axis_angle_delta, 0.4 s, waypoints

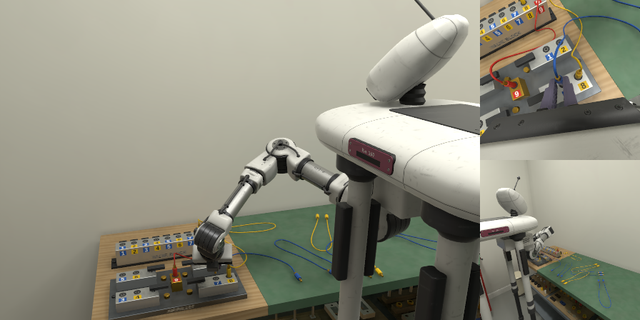R 503 388 107, 63 -17 -76, -25 -97 0, 13. Base. Camera -588 589 774, 93 -24 -29, -26 -96 -2

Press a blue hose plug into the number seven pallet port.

position: 0.1 -0.1 -0.8; gripper: 0.0
base: 0.0 0.0 0.0
